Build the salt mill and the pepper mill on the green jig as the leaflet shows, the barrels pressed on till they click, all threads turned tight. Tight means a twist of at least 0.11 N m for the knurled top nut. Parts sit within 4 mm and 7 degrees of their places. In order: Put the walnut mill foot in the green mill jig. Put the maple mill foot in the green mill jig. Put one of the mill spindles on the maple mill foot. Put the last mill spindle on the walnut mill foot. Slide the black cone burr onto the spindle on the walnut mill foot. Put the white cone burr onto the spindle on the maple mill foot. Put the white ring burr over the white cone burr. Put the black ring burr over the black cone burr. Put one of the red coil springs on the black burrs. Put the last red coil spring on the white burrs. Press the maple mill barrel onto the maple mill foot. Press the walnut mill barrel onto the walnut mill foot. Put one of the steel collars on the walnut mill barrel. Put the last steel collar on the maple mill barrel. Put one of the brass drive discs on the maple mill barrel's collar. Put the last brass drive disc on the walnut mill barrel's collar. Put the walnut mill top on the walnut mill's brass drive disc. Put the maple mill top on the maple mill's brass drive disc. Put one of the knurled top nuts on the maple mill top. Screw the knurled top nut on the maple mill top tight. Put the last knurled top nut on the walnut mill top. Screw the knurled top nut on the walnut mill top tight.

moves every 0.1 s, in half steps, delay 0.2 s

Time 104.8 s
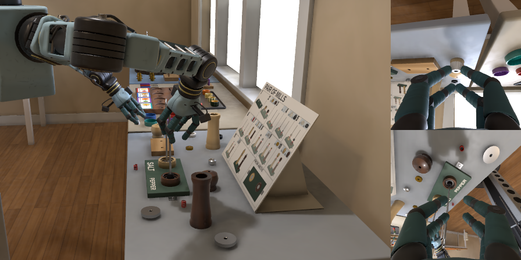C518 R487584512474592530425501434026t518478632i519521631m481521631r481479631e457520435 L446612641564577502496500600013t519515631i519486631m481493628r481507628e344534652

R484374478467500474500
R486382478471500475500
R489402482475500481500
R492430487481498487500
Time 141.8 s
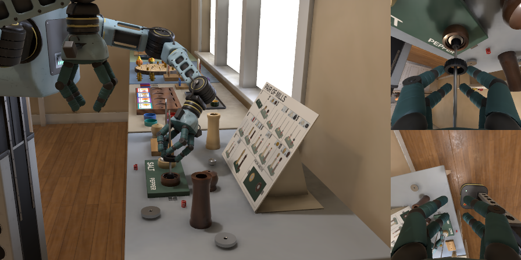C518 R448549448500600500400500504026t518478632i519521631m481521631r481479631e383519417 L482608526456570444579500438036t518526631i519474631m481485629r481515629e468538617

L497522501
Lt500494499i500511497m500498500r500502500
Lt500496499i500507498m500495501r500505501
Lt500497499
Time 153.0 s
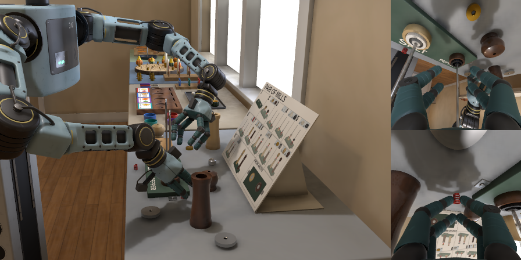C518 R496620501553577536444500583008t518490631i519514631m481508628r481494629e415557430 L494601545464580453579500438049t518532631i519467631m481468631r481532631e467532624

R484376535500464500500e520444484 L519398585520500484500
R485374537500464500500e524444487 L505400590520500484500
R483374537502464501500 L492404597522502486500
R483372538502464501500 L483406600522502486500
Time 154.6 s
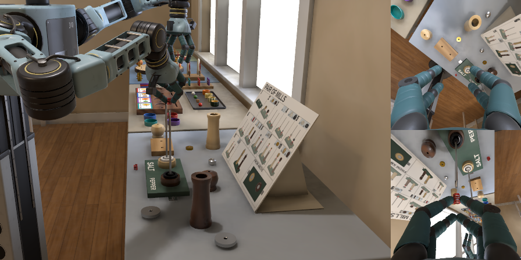C518 R484564530520577561405500531008t518490631i519514631m481507628r481494629e433539433 L482549605497600494579499439049t518532631i519467631m481468631r481532631e434508662

L473498518
L487500506
R498500499
hold
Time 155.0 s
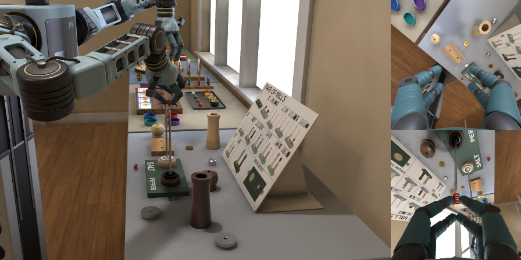C518 R484565530520576561405501531008t518489631i519514631m481507628r481494629e433540433 L475549611501600499579499439049t518532631i519467631m481468631r481532631e425513666

hold
hold
hold
R496498499
R497498497 L497498497
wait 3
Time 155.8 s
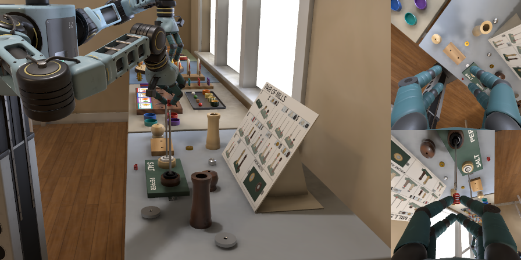C518 R484565530520577561405501531008t518489631i519514631m481507628r481494629e433540433 L475549611500600500579500439049t518532631i519467631m481468631r481532631e425513667

hold
R498500499t500508497i500484493m500494497r500506497
R498504499i500483493m500493497r500507497
R498506499
R498508499r500507497
R499508497
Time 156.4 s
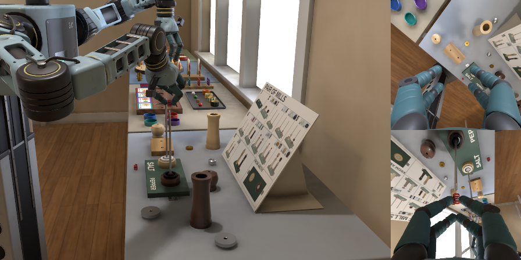C518 R484565530520577561405501531007t518489631i519513631m481507628r481495628e433540433 L475549611500600500579500439049t518532631i519467631m481468631r481532631e425513666

R499508497
R498508499e501496498
R498506499
R498504499
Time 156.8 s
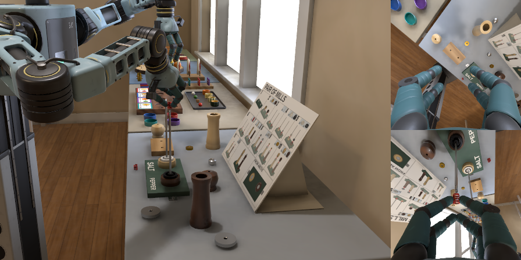C518 R484567530520577561405501531007t518489631i519513631m481507628r481495628e433541433 L475549611500600500579500439049t518532631i519467631m481468631r481532631e425513666

R498504499
R498506499
R496508499
R496510499
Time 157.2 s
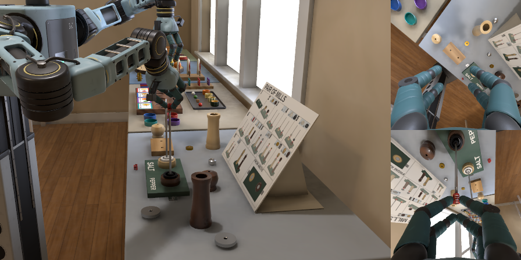C518 R484568530520577561405501531007t518489631i519513631m481507628r481495628e433540433 L475549611500600500579500439049t518532631i519467631m481468631r481532631e425514666

R498510499
R498508499
R498506499499500502500
hold
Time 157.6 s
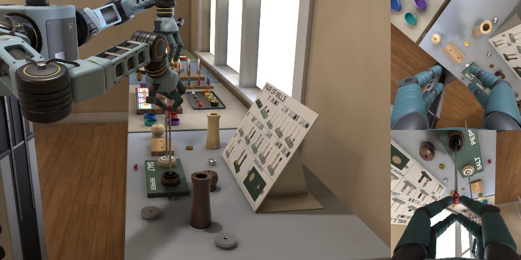C518 R484570530520576561405501531007t518489631i519513631m481507628r481495628e432541433 L475549611500600500579500439049t518532631i519467631m481468631r481532631e425514666

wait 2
L496500499
R498500499
R498510499
R498526499
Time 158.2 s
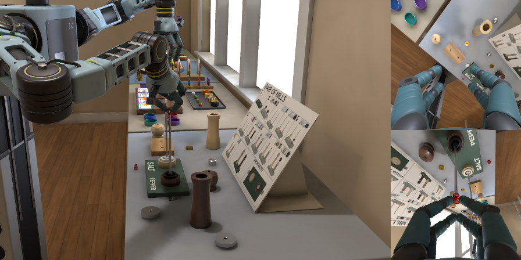C518 R484570530520577561405500531007t518489631i519513631m481507628r481495628e432541433 L474549611500600500579500439049t518532631i519467631m481468631r481532631e425514666

R497550497
R497570497
R497584497
R498592499
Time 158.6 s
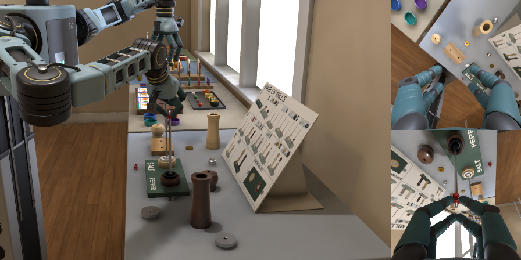C518 R484575530520577561405500531007t518489631i519513631m481507628r481495628e432542433 L474549611500600500579500439049t518532631i519467631m481468631r481532631e425514666

R498596499501500498500
R498596499
R496594499
R496594499
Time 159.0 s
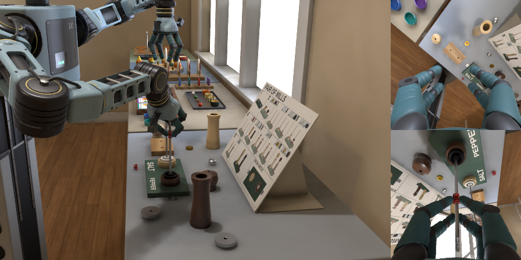C518 R484590530520577561405500531007t518489631i519513631m481507628r481495628e430548434 L474549611500600500579500439049t518532631i519467631m481468631r481532631e425514666

R496590499
R496586499
R496572499
R498554499
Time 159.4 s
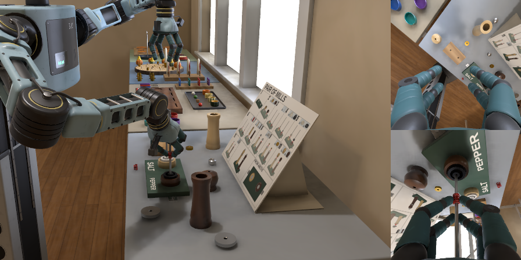C518 R484606530520576561405500531007t518489631i519513631m481507628r481495628e428554435 L474549611500600500579500439049t518532631i519467631m481468631r481532631e425514666

R498536499
R498522499
R499512497
hold
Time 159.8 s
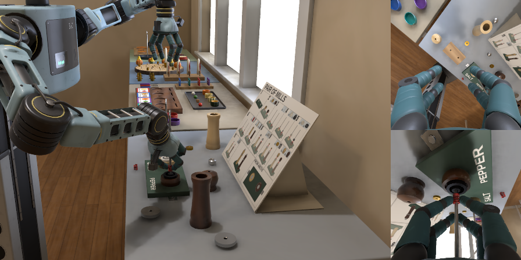C518 R484614530520576561405500531007t518489631i519513631m481507628r481495628e427558437 L474549611500600500579500439049t518532631i519467631m481468631r481532631e425514666

hold
hold
Rt500507498i500488495m500495498r500505498
Rt500502499i500496498m500498499r500502499
Rt500499500i500501500m500501500r500499500
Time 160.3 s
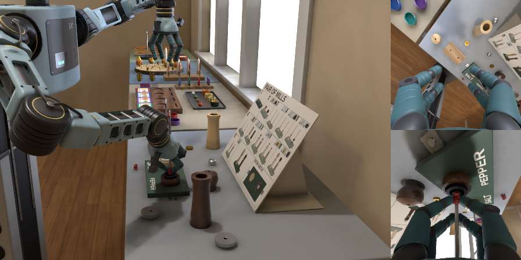C518 R484616530520576561405500531007t518489631i519513631m481507628r481495628e427558437 L474549611500600500579500439049t518532631i519467631m481468631r481532631e425514666

Rt500497500i500503500m500503500r500497500
Rt500495500i500505500m500505500r500495500
Rt500493500i500506500m500507501r500491501
Rt500495500i500503500m500507502r500491502
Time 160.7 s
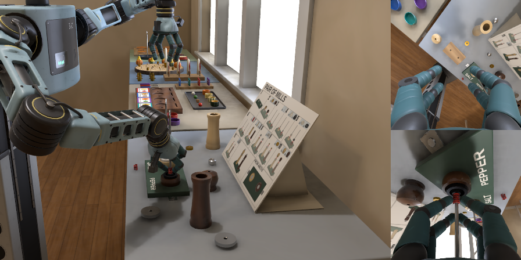C518 R484616530520577561405500531011t518487631i519515631m481509628r481493629e427558437 L474549611500600500579500439049t518532631i519467631m481468631r481532631e425514666

Rm500506502r500492502
Rm500505502
R497494497r500497501e503490497
R494486492
